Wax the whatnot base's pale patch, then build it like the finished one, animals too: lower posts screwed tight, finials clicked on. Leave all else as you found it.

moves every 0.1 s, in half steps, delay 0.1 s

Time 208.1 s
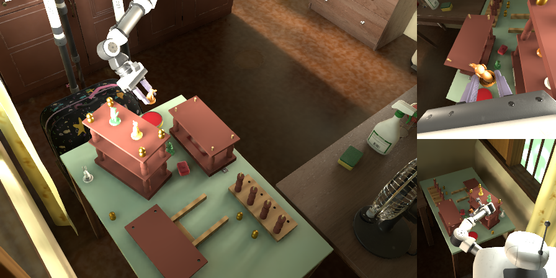C552 R461761499561574472457501410036e455698600

R614510456499486497500e493524467
R614514456497488497500e491526462
R615516457497488497500e488532454
R613522458497488497500e483540449
R612526460497488497500e477546442
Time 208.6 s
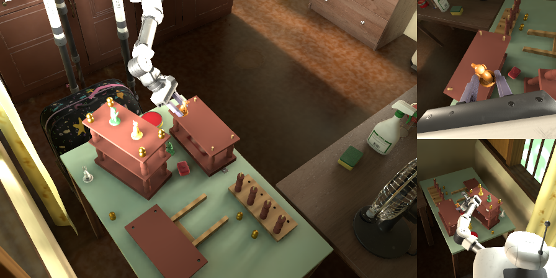C552 R492765488566572479469501405036e453705591

R607536462497488497500e468550432
R599544465497490497500
R568548475499494497500
R534548485499498497500
R511536494499500497500
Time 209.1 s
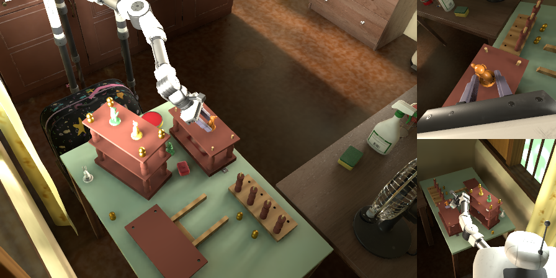C552 R516775480568571485478500402036e445719574

R503526497
R499512497
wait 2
R498502499
R498502499500500500519
hold
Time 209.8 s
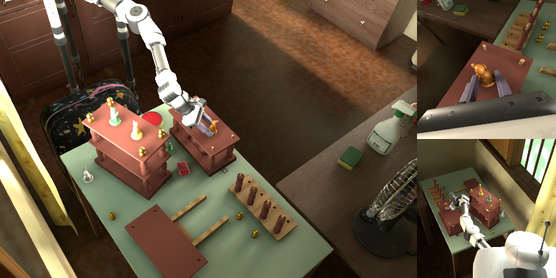C552 R517780479569571484478500403036e443723572

hold
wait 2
R500500500
hold
hold
R481480504
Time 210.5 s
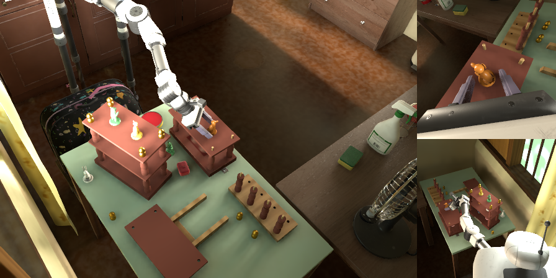C552 R517780479569571484478500403055e443723572

R455458511
R428438519500502500500
R408436527501504503500e531434557
R395448534505506504500e524434554
R385468541507508505500
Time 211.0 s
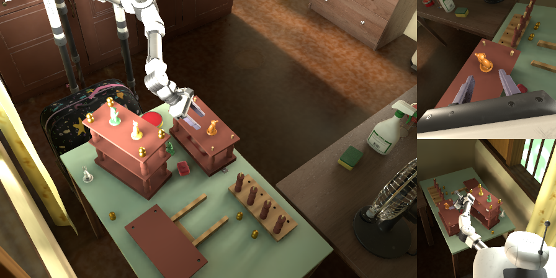C552 R500767484568571483475500403055e451709584

R379484546506512507500
R379492547506512507500
R381500548506512507500e510472536
R379504547507514509500e505474526
R379508547507514509500e502478518
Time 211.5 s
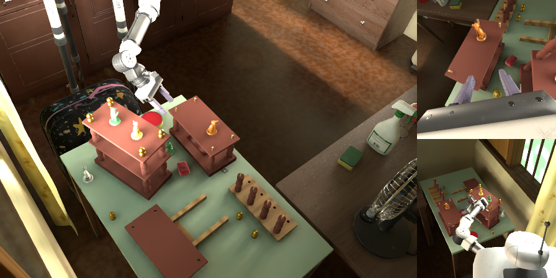C552 R472764494563574479466503406055e454702594

R378510545508514507500
R375514540509514510500
R374514533509512510500
R373518517509512510500e485504462
R372520498506512511500e477508444
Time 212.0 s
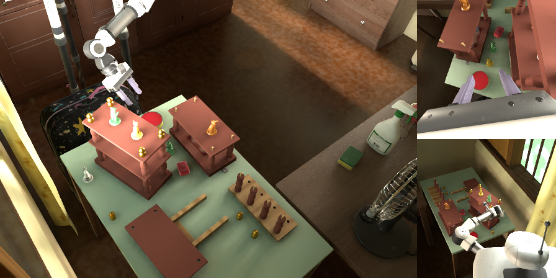C552 R439766506555580477454505411055e454699595

R381520465504510512500e464518422
R392522437504508512500e454526409
R407524415502504511500e444532406
R420526403502502511500e438532410
R432528394500500511500
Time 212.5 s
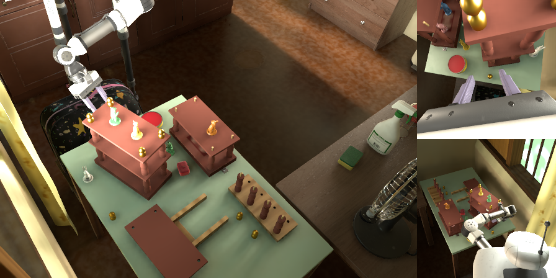C552 R409772494545586476447504415055e443704575

R439532393500498511503
R444540390499496508500
R450546391498496506500
R459556394496496500500
R472562401495496496500e398542441
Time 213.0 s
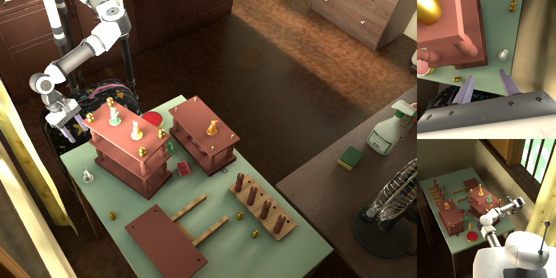C552 R393782466538590478449501414058e422716553

R491560430
R509548461496498499500
R515528484
R507510494
hold
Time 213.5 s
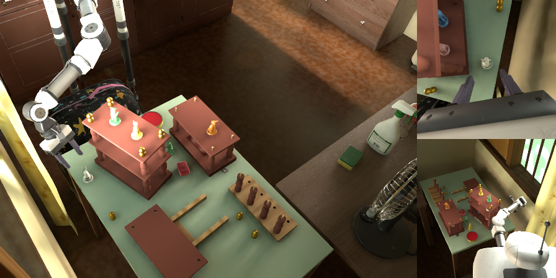C552 R390795451540589478451500413058e406725544

hold
R508510497
R513524494
R518538492
R520544488
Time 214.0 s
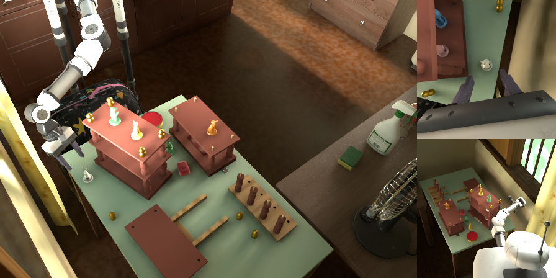C552 R392798450541589477451500413058e406727544

R522548487
R522550487
R524548488
R522546487
R516536491
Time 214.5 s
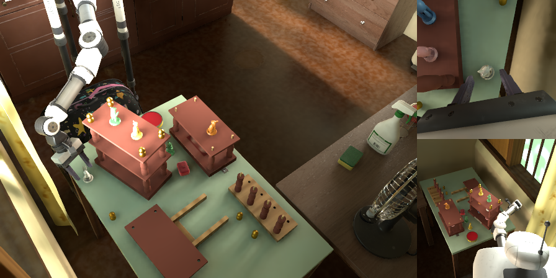C552 R398810447540589477451500413058e402735543

R511524494
R508512497
hold
R500500500
R498500499498500499460
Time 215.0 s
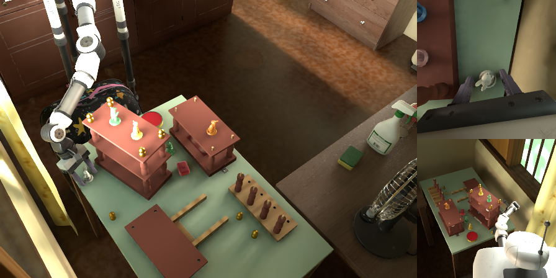C552 R400816445540589477451500413058e399739543

R500500500498500499460
R500500500500500500460
hold
R500500500500500500460
R500500500500500500462
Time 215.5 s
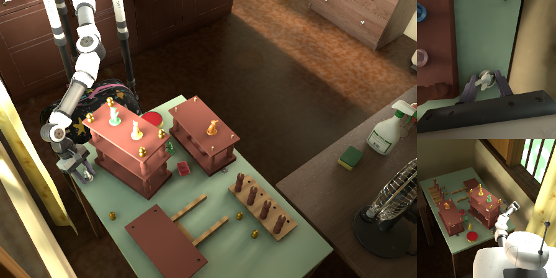C552 R400816445541588477451500413037e399739543

hold
hold
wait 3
R500486500
R500466500e511474498
R500434500e519456496
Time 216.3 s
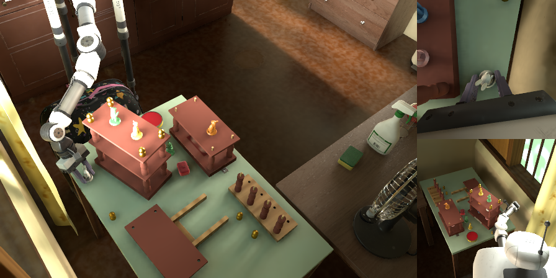C552 R400814445541588477451500413036e400738543

R498408499
R496388499
R496378499
R497374497
R494374498e500434500
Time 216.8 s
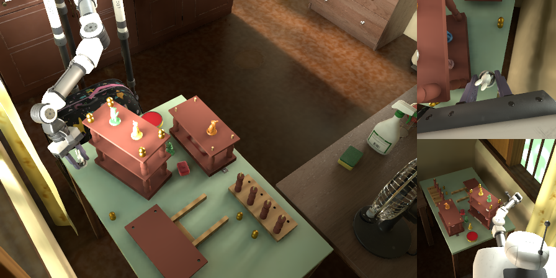C552 R400787445541588476451499413036e405724544

R494376498e495432502
R494374498e489434502
R497376497e482440502
R496376500e480442503
R496380516e494440510
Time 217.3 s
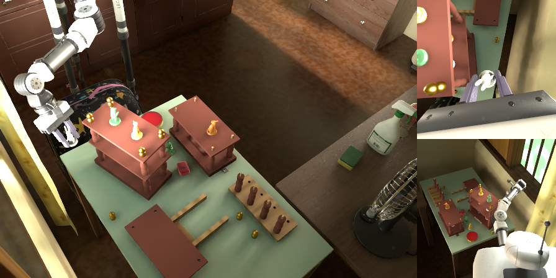C552 R398750444541588477451499413036e402704544

R498392538
R504430572
R508470602
R512500618e606472571
R512512625502500501500e596478574
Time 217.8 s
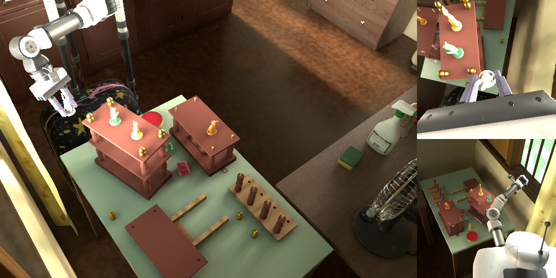C552 R399734461541588476451499413036e415694553

R511518627e586486576
R510520624e574490574
R508516602
R506512573
R503510537
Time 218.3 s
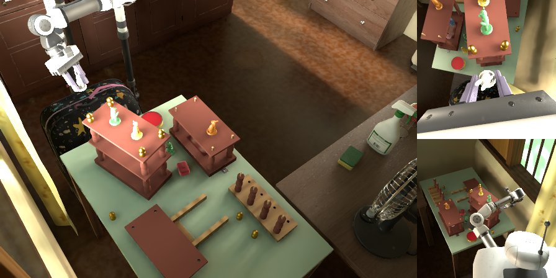C552 R402737491541588476451499413036e437690572

R501506513503500499500
hold
hold
hold
B499502499
B496505496
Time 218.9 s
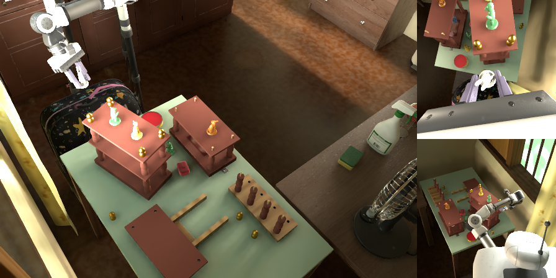C552 R402738494541588477451500413036e439690575

R500500500 B493509493
B490513490
B487518488
B484521485
B482525482
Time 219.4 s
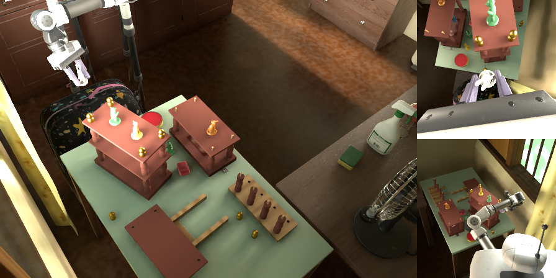C552 R401738498541588476448500414036e440690578

B480528479
B477531477
B475534475
B473537473
B472540472
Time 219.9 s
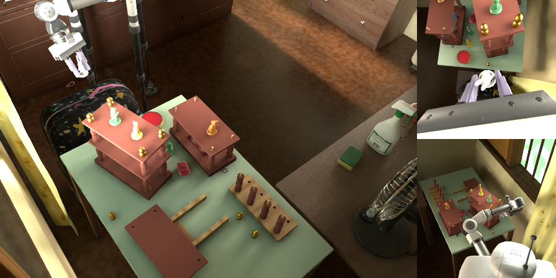C552 R398738510538588473442500419036e444690586

B471542470
B470543469
B468544468
B467545467
B467546467
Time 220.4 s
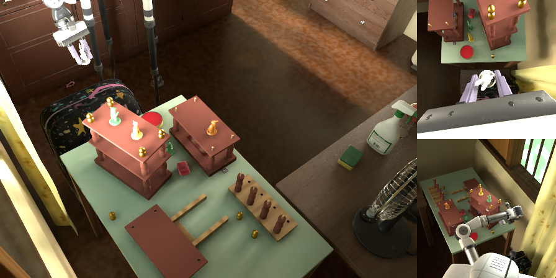C552 R397738526535588468433500426036e451690597

B468546467
B468546467
B468546467
B468545467
B469543468
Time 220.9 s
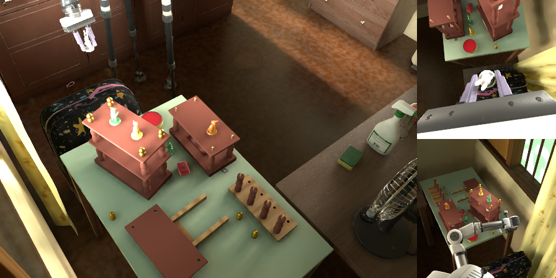C552 R398738545531588464424500435036e460690608

B470542470
B471540471
B473537473
B475535475
B477532477
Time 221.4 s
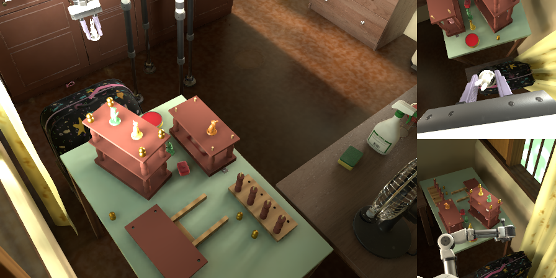C552 R400738561527588461417500444036e469690618

B479529479
B482525481
B484522484
B487518487
B489514490
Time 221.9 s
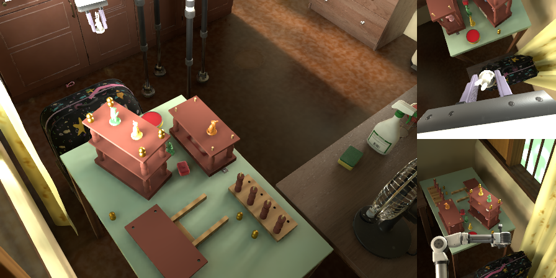C552 R403738572524588459413500450036e475690623

B492510492
B495506495
hold
B501502500
B502504500
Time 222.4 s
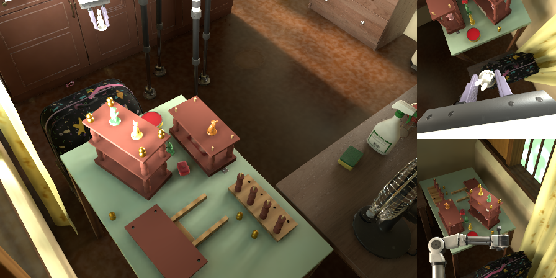C552 R404738576523588458412500452036e478690625

B503507500
B505509500
B506512500
B507514500
B508517500
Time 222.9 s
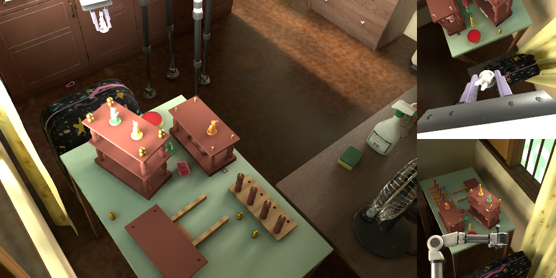C552 R407738573523588458412500452036e481690622

B510519500
B511522500
B512524500
B513526499
B515528499
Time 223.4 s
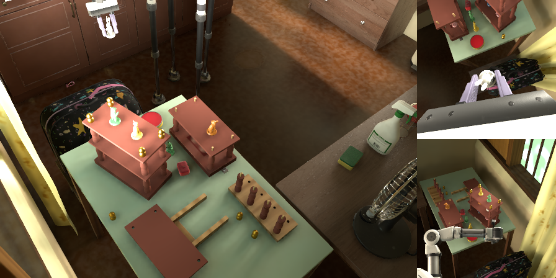C552 R416738563523588459412500452036e491690611

B516530500
B516532500
B517534500
B518536499
B519538499
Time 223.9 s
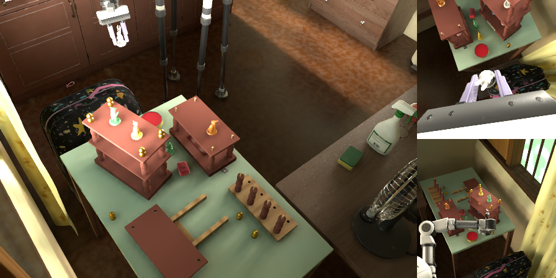C552 R428738551523588458412500452036e502690600

B520539500
B521540500
B521542500
B522543499
B522544499
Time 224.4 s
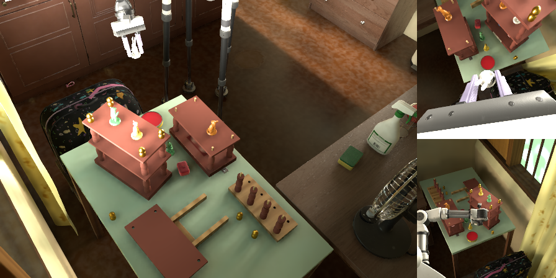C552 R446738533523588458412500452036e522690580

B523544500
B523545500
B523546500
B523547499
B524547499
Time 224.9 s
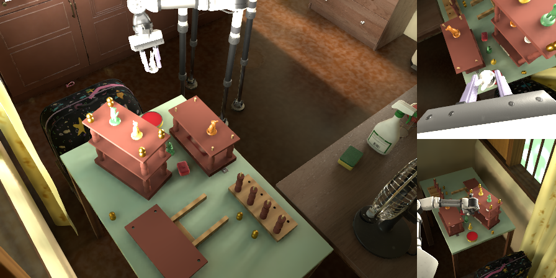C552 R463738515522588458412500453036e537690564

B524547499
B524547500
B524546500
B524546500
B523546499
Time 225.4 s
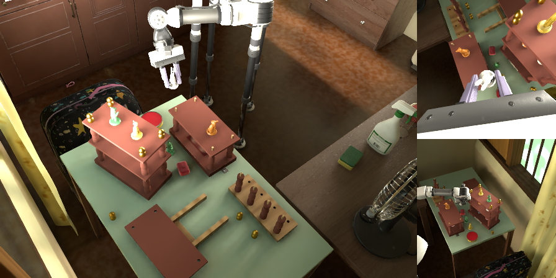C552 R482738495522588458412500453036e556690544

B523546499
B523545500
B522544500
B521542500
B521541499
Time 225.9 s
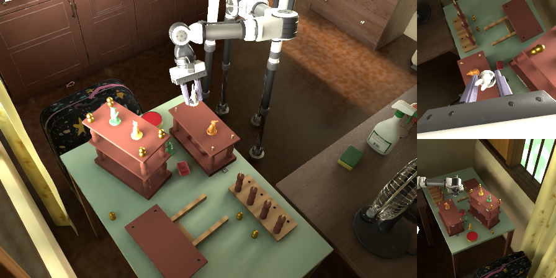C552 R501738476522588458412500453036e575690524

B521540500
B520539500
B519537500
B518536499
B517534499
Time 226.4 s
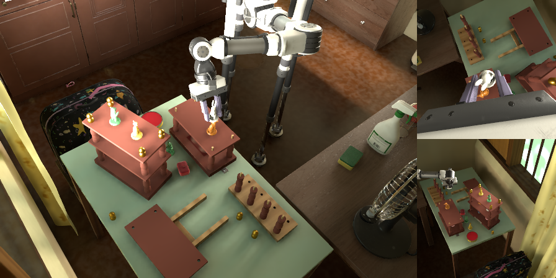C552 R519738457522588458412500453036e594690504

B516532500
B515530500
B515528500
B514526499
B512524500
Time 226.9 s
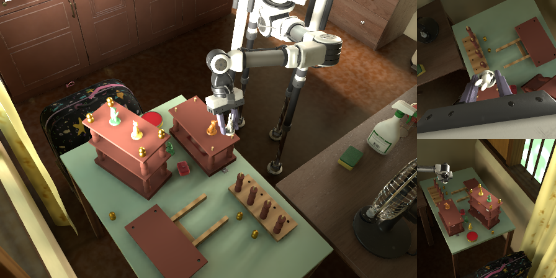C552 R531738444522588458412500453036e607690491

B510521500
B509519500
B509517500
B508514500
B506511500
